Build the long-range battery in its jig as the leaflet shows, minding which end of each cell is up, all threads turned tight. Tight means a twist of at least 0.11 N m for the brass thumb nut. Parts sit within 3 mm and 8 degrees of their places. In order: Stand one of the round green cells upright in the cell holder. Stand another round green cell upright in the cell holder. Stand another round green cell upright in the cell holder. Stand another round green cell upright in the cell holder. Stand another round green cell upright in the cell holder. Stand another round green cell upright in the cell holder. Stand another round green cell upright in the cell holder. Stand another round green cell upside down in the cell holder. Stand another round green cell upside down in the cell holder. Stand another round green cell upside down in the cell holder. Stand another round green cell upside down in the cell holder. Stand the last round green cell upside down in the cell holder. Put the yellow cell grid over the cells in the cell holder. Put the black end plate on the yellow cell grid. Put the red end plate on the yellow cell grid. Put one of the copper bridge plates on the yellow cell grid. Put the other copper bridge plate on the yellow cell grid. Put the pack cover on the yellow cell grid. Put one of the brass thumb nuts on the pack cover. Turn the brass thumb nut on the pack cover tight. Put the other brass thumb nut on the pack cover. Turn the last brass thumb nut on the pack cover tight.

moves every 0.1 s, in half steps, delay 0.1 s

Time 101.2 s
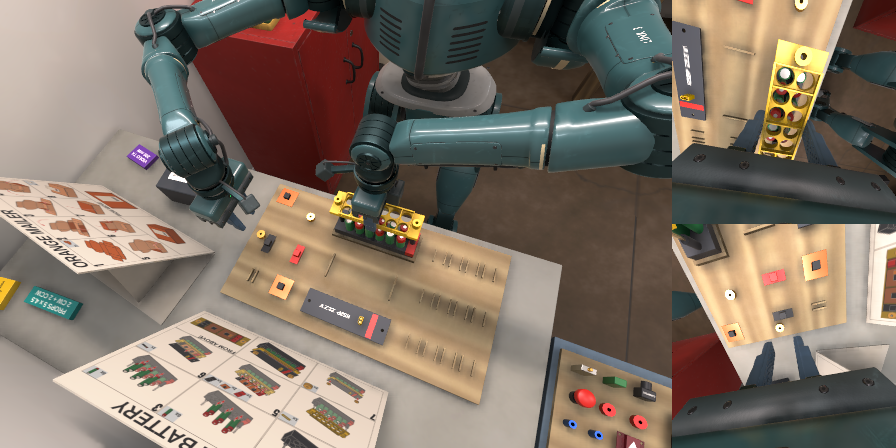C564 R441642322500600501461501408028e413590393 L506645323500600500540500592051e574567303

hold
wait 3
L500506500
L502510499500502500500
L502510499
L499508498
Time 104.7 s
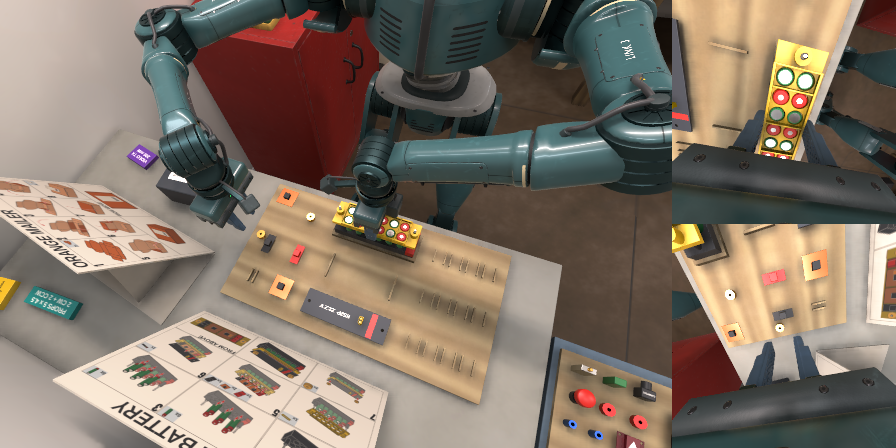C564 R441642322500600500461500408028e413590393 L506655323501600500540500592051e572573302

R509532496e502502495 L500498500
R514560492e503518492 L499484498e499486503
R514578492 L499466494500496500500e508472503
R511574495 L500456471500478500500
R507554497 L500454445500458500460
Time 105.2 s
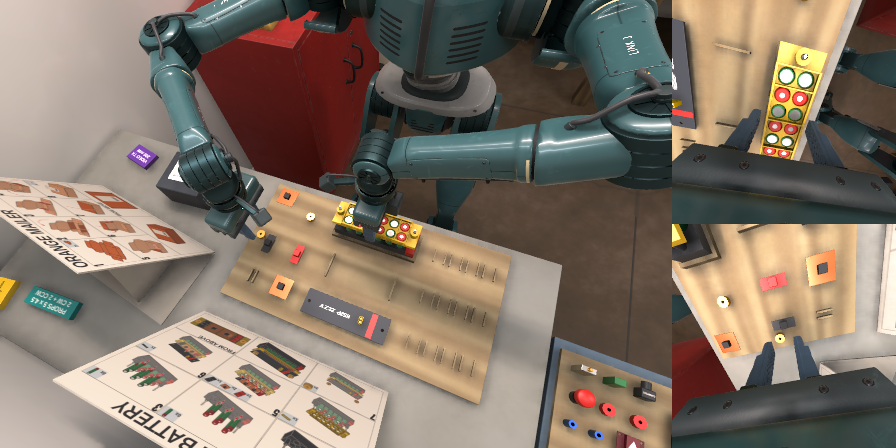C564 R444655321500600501461501408028e414595390 L506651322500600500538500593063e574569303

R504528498 L501462419500440500460
R502510499 L503470403500428500460
L503480394500422500468
L505484393500420500500
L507490392500420500500
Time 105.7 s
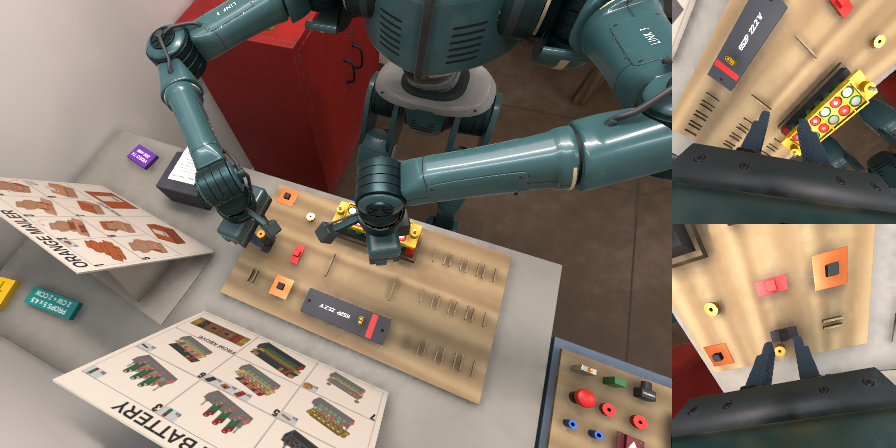C564 R444660320500600500461500408028e415596390 L506642298500600500478500598031e579568302

L511492390498420501500
L514496389498422501500
L519496391500424500500
L524498402499434498500
L528500420497448499500
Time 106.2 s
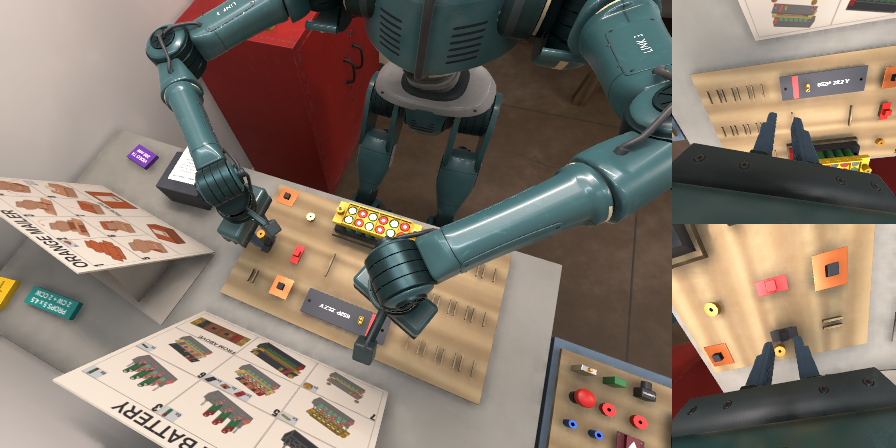C564 R444660320500600500461500408028e414596390 L510640270500600501419499559022e576572302

L530500443498466501500
L528500464498482501500
L516500482
hold
L500500500500500500500
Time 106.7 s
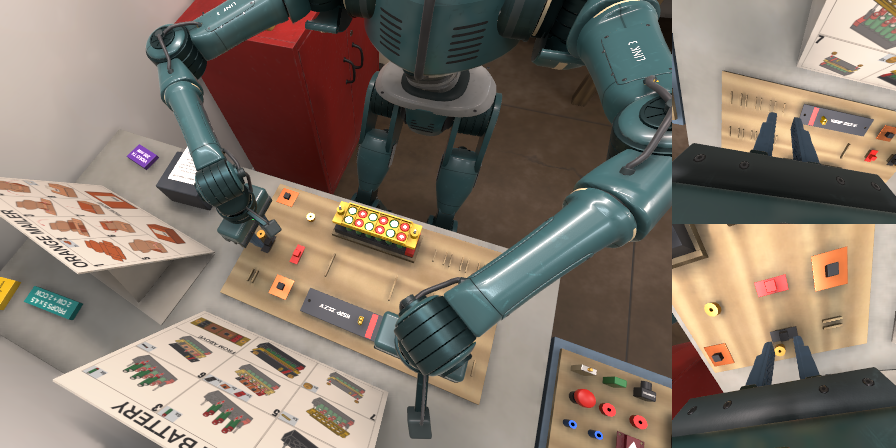C564 R444660320500600500461500408028e414596390 L516641258500600500408500540022e577574301

hold
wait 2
R501510502499500503500
R500518500
R500526500
R500528500
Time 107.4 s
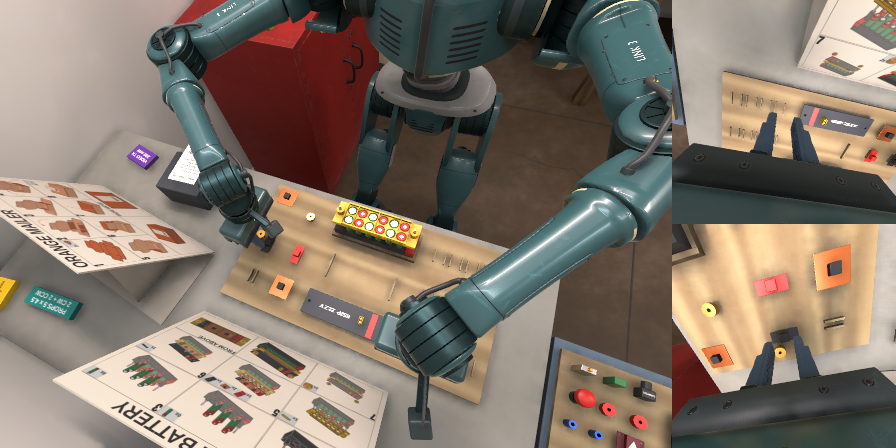C564 R444663320499600500461499408028e415598390 L516641259500600500408500540022e577574301

R500528500
R500522500
R500512500
R500506500
hold
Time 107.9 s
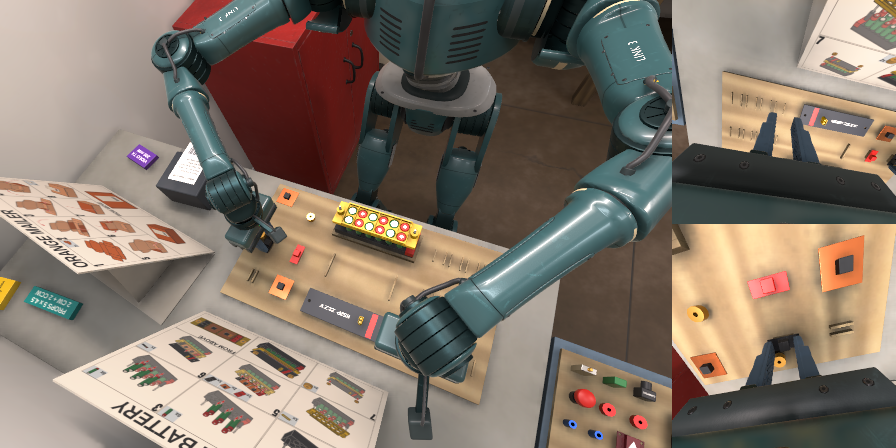C564 R445668320499600500461500408028e415600389 L516641259500600500408500540022e577574301

hold
R500500500500500500472
hold
hold
hold
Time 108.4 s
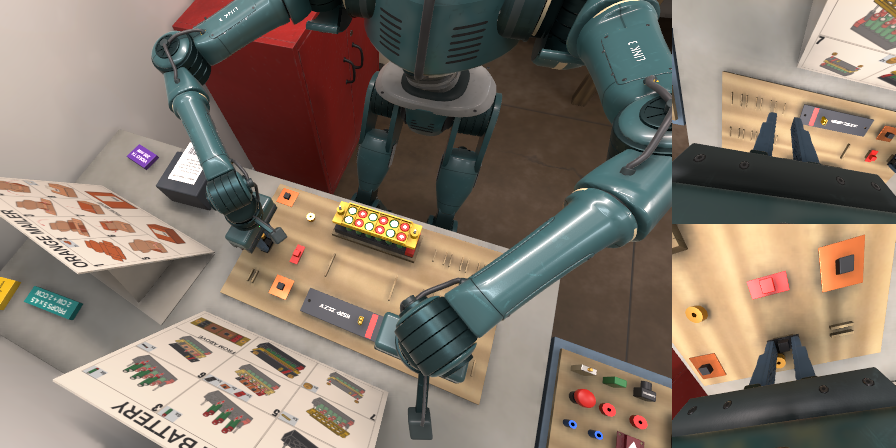C564 R444668320499600500461500408014e415600389 L516641259500600500408500540022e577574301

hold
hold
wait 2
R504478500
R512454501
R539432505496498495500
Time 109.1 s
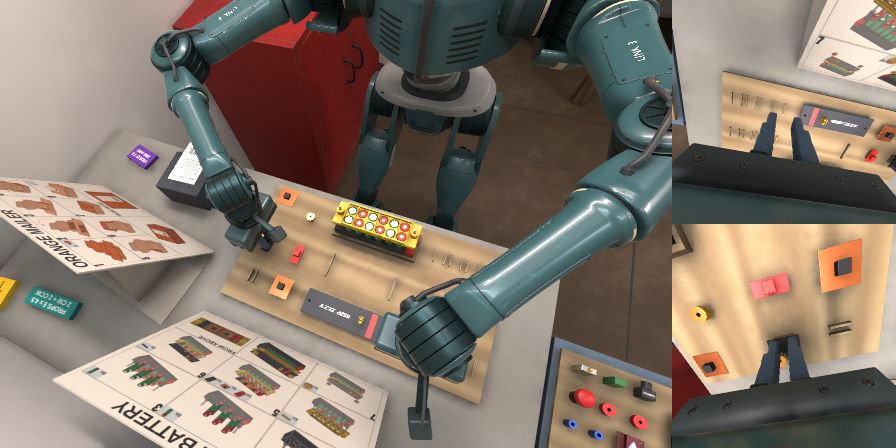C564 R446664320499600500461499408013e415598389 L516641259500600500408500540022e577574301

R570422510492498492500
R596420514491500491500
R612428516491500489500
R623442516487498486500
R626456518487498486500
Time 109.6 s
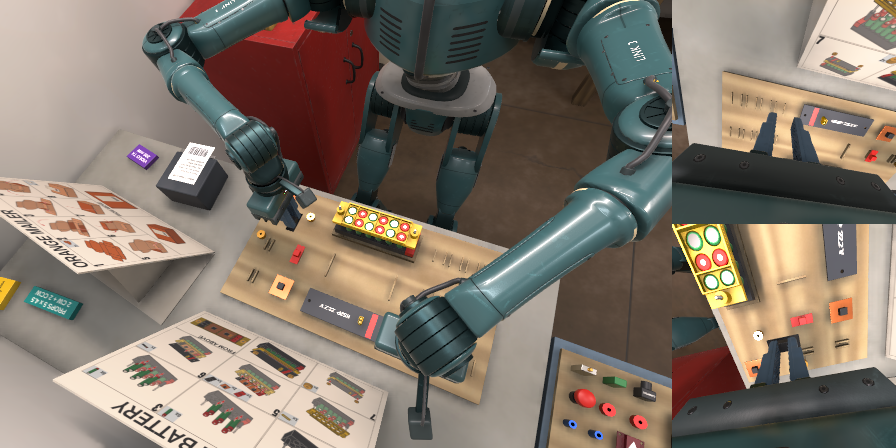C564 R471645324508599490462494408013e416593386 L516641259500600500408500540022e577574301

R621484516488500488500
R609512515488500488500e526516460
R572534510e517520475
R531542506498500495500
R507530501
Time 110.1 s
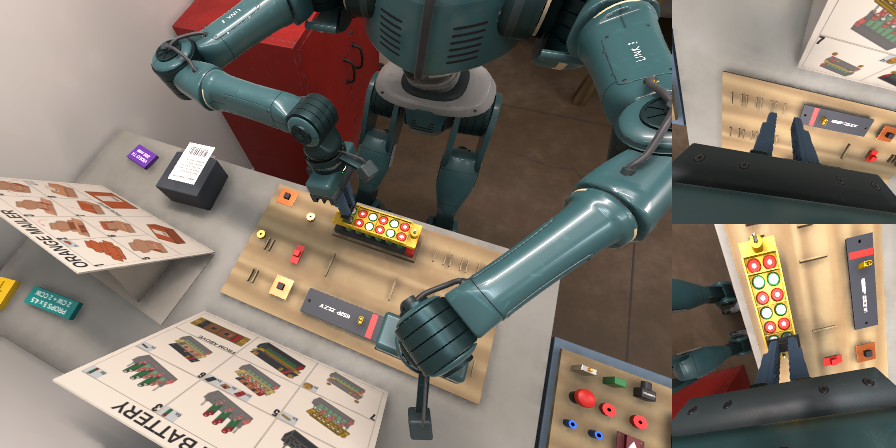C564 R493648328516597483462490408013e421597379 L516641259500600500408500540022e577574301

hold
hold
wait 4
R498504501498500501500
R497510499
R498512501
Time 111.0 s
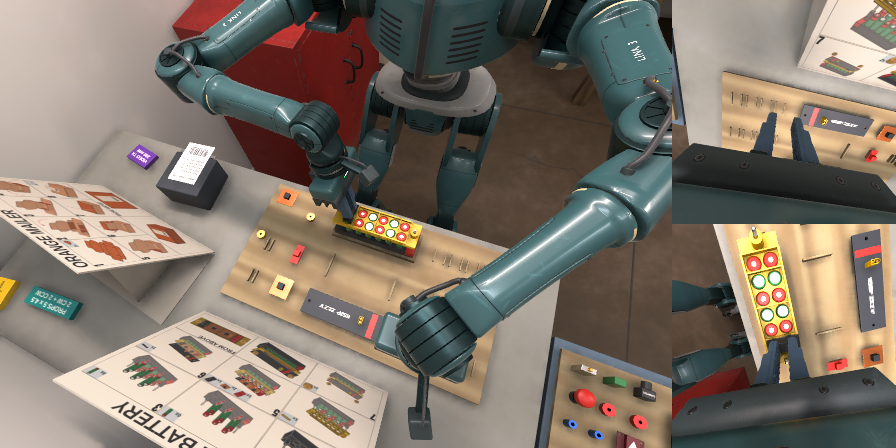C564 R493650328516597482462489408013e420599379 L516641259500600500408500540022e577574301

R498510501
R499506507
R498502510501500502500
R499502507508500508500
R499502503515500515500
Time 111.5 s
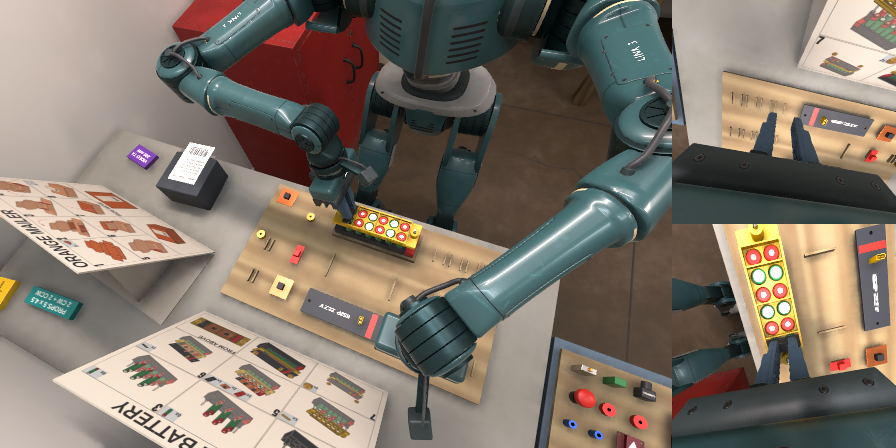C564 R493652329516597482462489408013e421599379 L516641259500600500408500540022e577574301

R501504502521500519500
R500506500522500521500
R502506499515500515500
R501504497510500509500
R501502497504500505500
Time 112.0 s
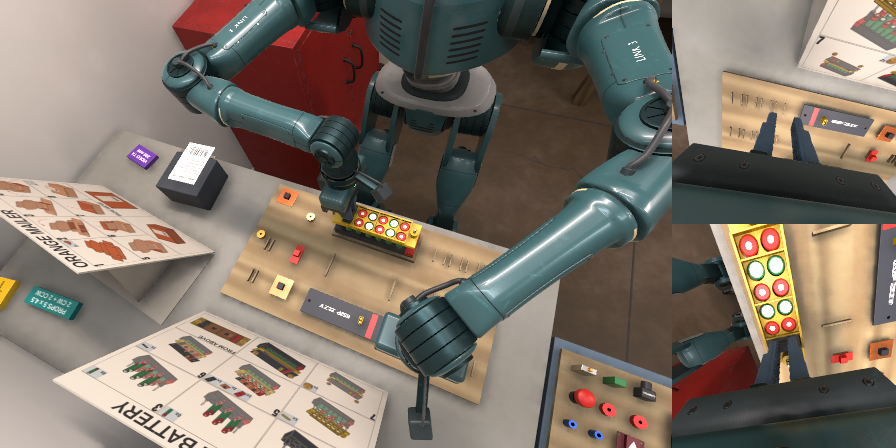C564 R493653329500600498462498407013e428597369 L516641259500600500408500540022e577574301

hold
hold
hold
R500500500499500498510
R500500500500500500508
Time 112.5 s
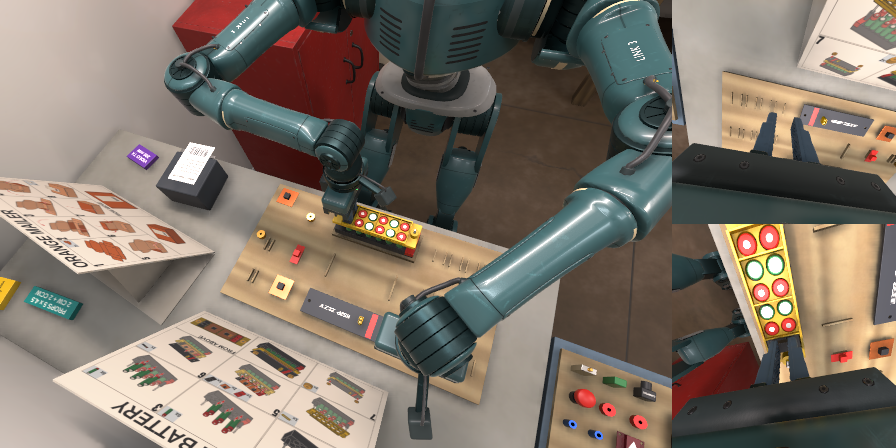C564 R493653329499600499462499407016e428597369 L516641259500600500408500540022e577574301

hold
hold
R499490498
R497472499
R478462490499500498507
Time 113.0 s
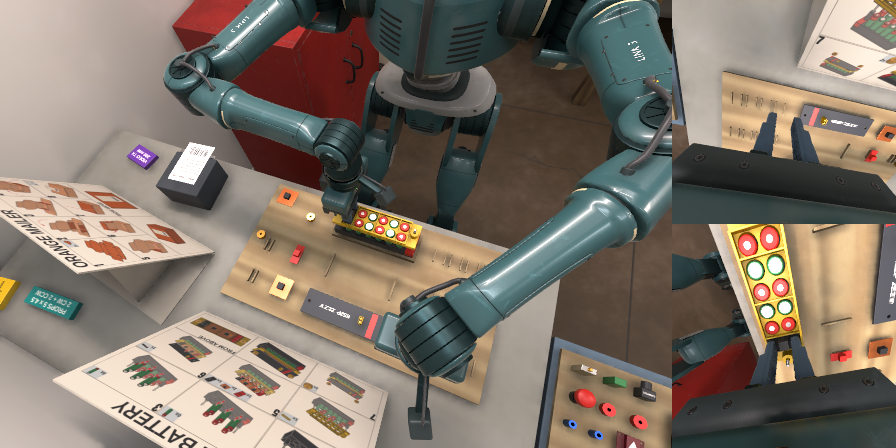C564 R493650328499600499462499407021e428595368 L516641259500600500408500540022e577574301

R447464473
R416484458500502500500
R400514452
R400540452
R409556457
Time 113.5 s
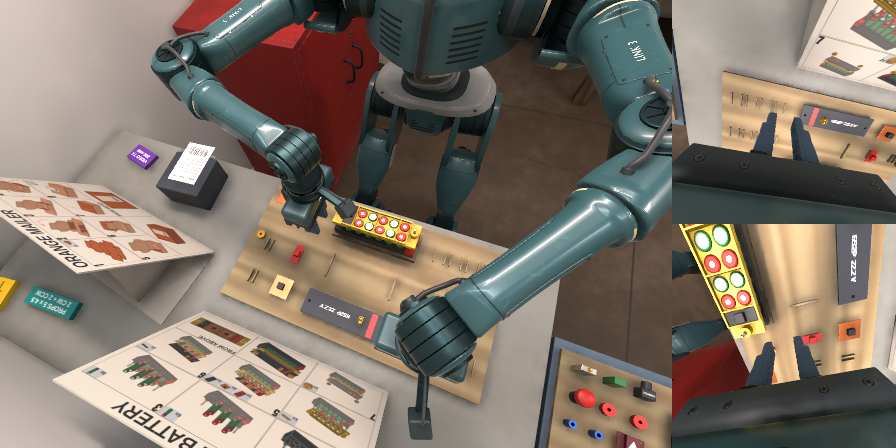C564 R472650318499600500462499408028e422594376 L516641259500600500408500540022e577574301

R431558467
R458550479
R480532489
R494514496
hold
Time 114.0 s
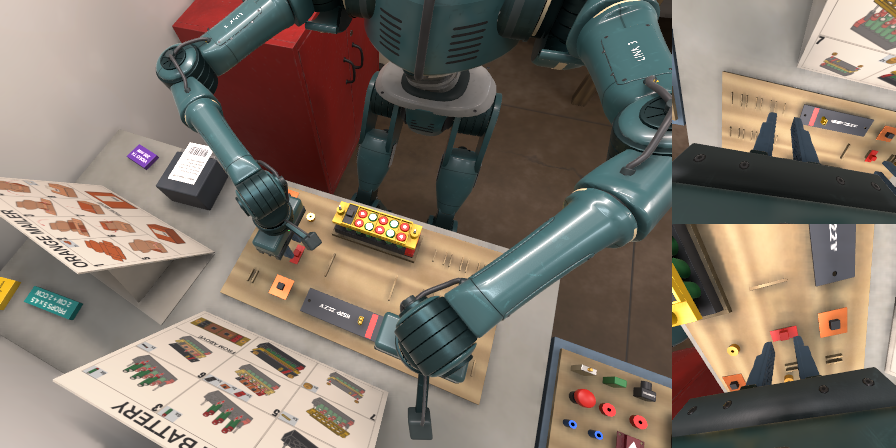C564 R462660313499600500462499408028e422598377 L516641259500600500408500540022e577574301

hold
hold
R500500500
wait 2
R500510500502500499500
R500520500
R500528500
R499528498
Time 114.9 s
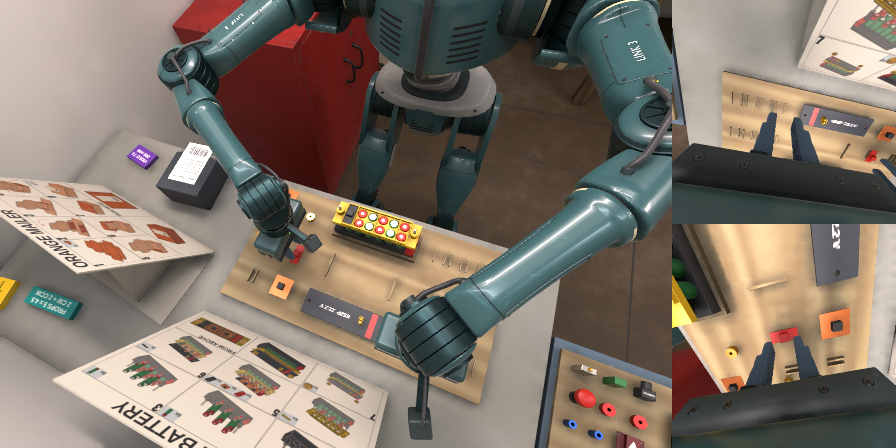C564 R462663313499600500462500408028e422600377 L516641259500600500408500540022e577574301

R500526500
R502522499
R502512499
R500506500
hold
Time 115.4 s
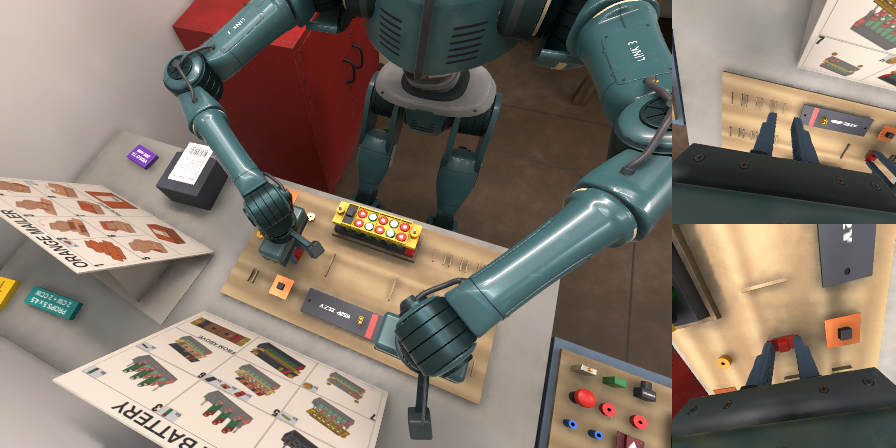C564 R462668313499600500462500408028e423602377 L516641259500600500408500540022e577574301

R498502501500502500472
hold
R500500500500500500500
hold
hold
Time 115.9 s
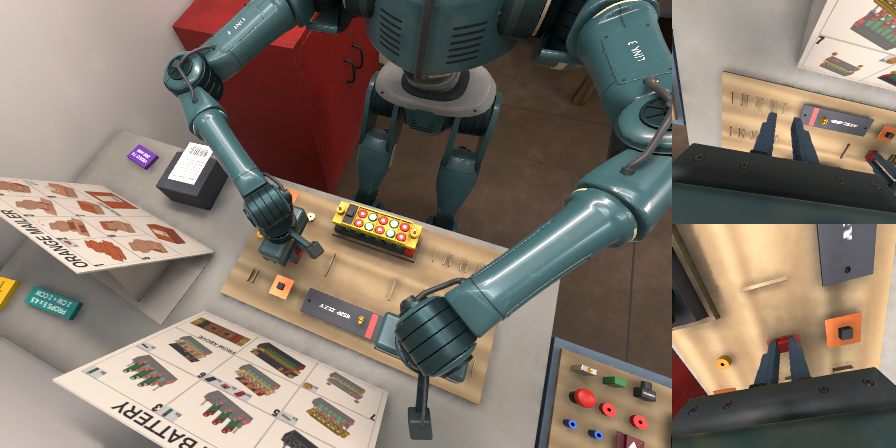C564 R462669313499600500461500408013e423602377 L516641259500600500408500540022e577574301

hold
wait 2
R502482499
R509462500
R534442502497500497500
R563434503495500493500e503472488
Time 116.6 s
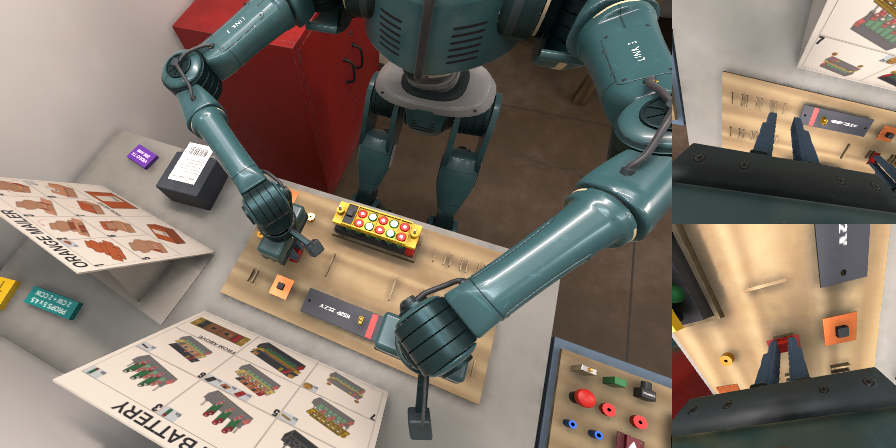C564 R463663313500600500462500408013e422599377 L516641259500600500408500540022e577574301

R588436505492500492500
R605442504491500491500
R614452504491500491500
R616460505491500489500
R621468507489498490500
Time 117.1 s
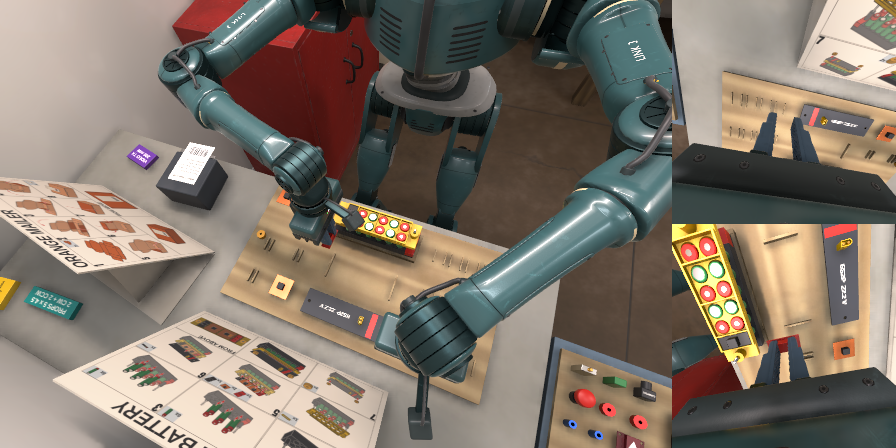C564 R489648314507599492461496408013e429595368 L516641259500600500408500540022e577574301

R621476506489498490500
R614492506489500490500
R601508506490500491500
R565524504493500494500
R532532503
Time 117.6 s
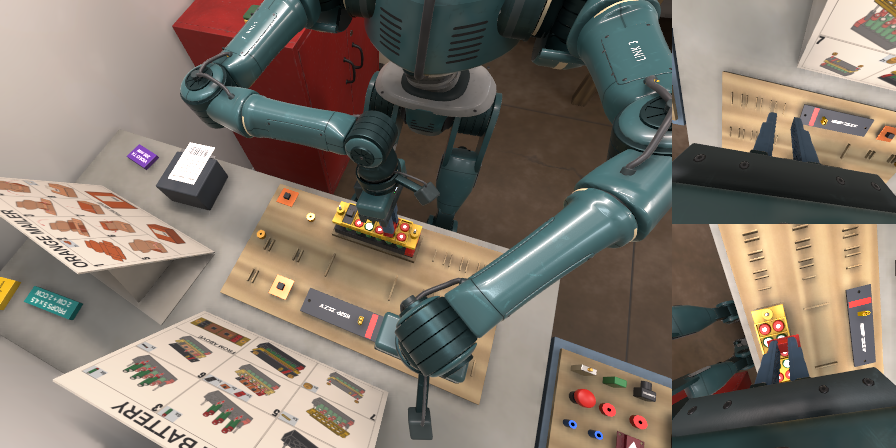C564 R518645316515597483461490408013e441598358 L516641259500600500408500540022e577573301

R509524500499500498500
hold
hold
hold
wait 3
R498504501
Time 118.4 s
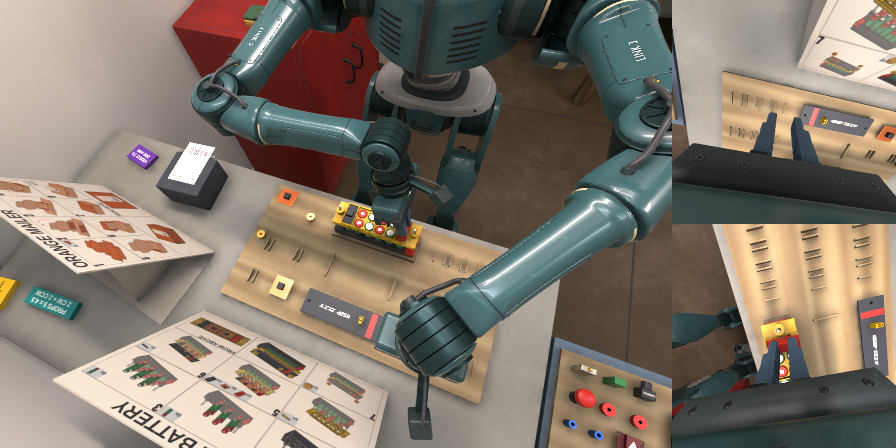C564 R520649317516597482461490408013e441600358 L516641259500600500408500540022e577573301

R498508501
R500510500
R500510500
R499506507
R496502511501500502500
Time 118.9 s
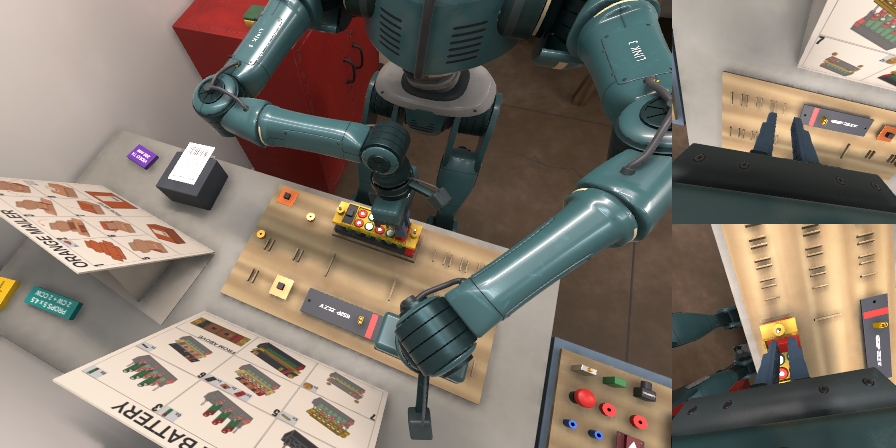C564 R520652317516597482461490408013e441601358 L516641259500600500408500540022e577573301

R499500507508500508500
R501502502515500515500
R501504502521500519500
R500506500521500519500
R501504497515500515500
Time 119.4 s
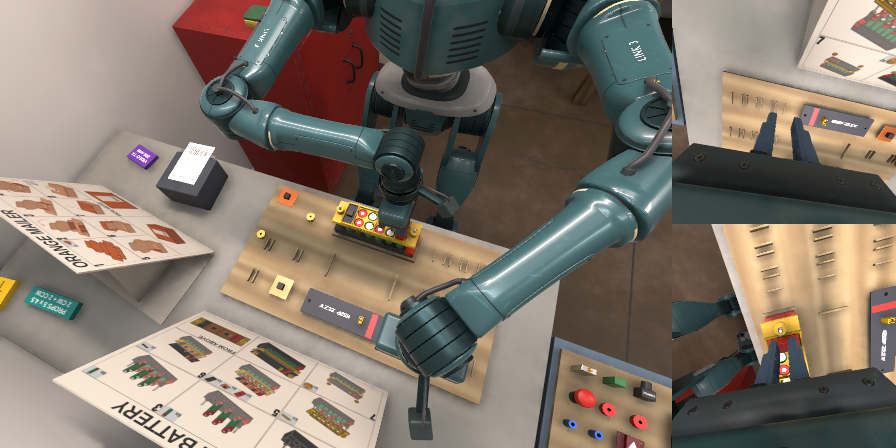C564 R519652318504600495462497408013e448598353 L516641259500600500408500540022e577573301

R501504497509500509500
R501502497
hold
R502500499500500500500
hold
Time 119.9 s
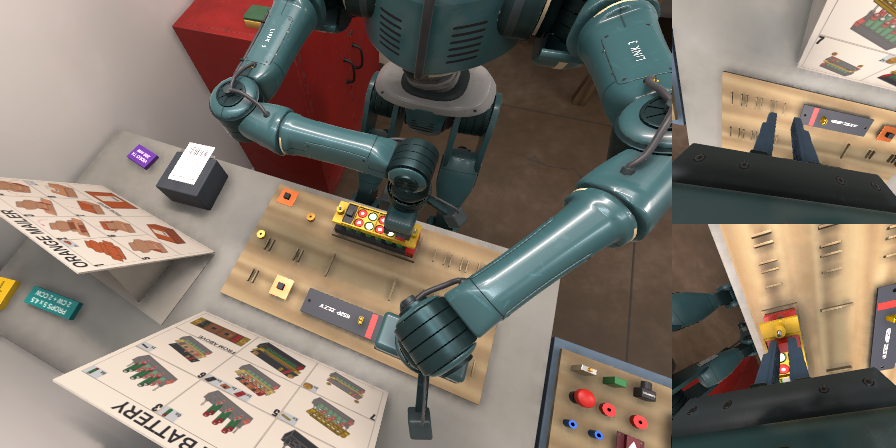C564 R520653317499600499462499407013e451597351 L516641259500600500408500540022e577573301

R500500500500500500510
R500500500500500500508
hold
R500500500
R500496500
R498480501
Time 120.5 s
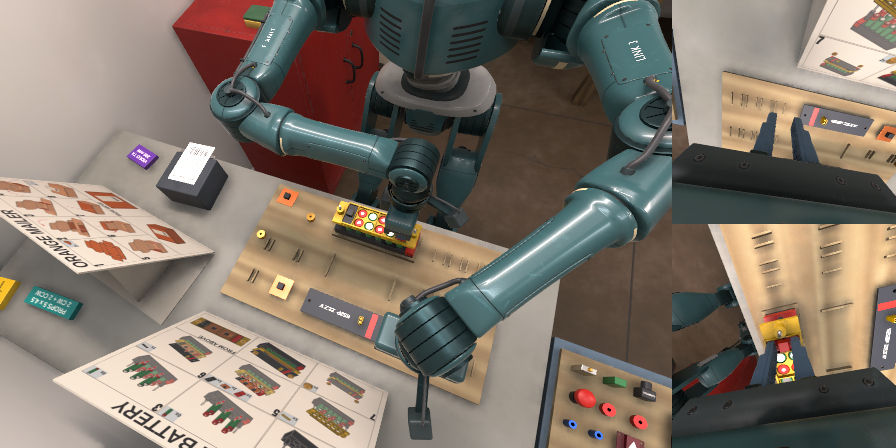C564 R520653317499600499462499407021e452597351 L516641259500600500408500540022e577573301

R491462504
R462448519
R431446537500500500507
R406460550
R392480559
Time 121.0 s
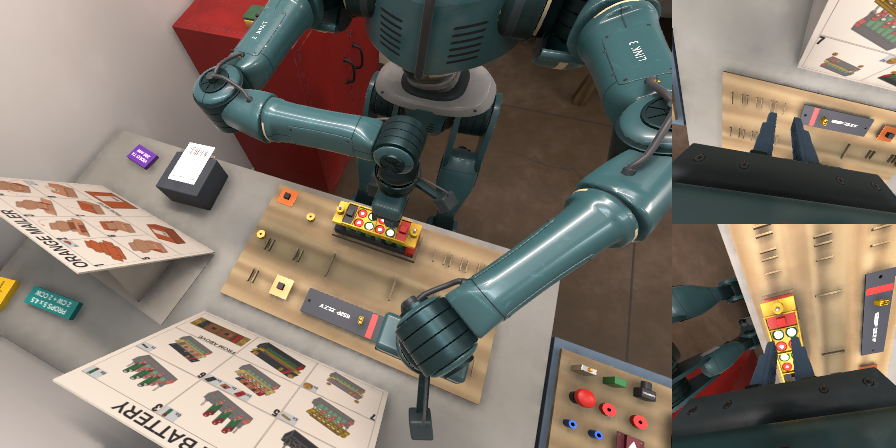C564 R510642323499600499462499408025e439592358 L516641259500600500408500540022e577573301

R385500562502502499500
R383512563
R385522562501502502500
R387528561501502502500
R389540560
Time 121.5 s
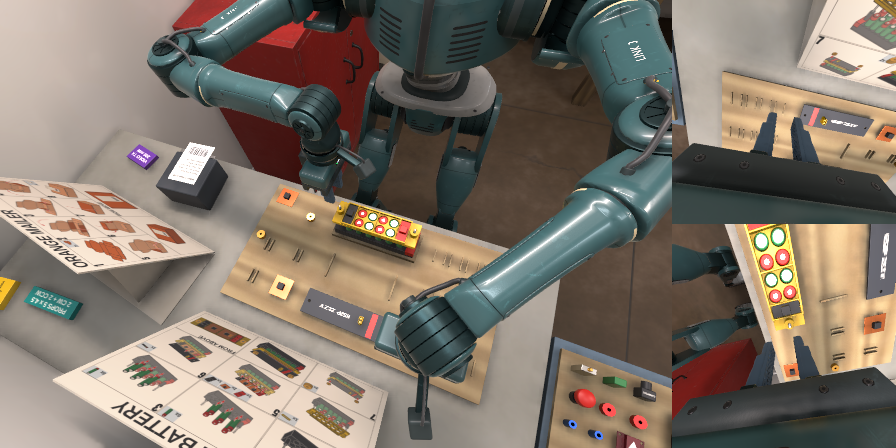C564 R480643338499600499461499408028e416593386 L516641259500600500408500540022e577573301

R394548556e455500621
R406560550501502502500
R422566541
R447562528
R473548512
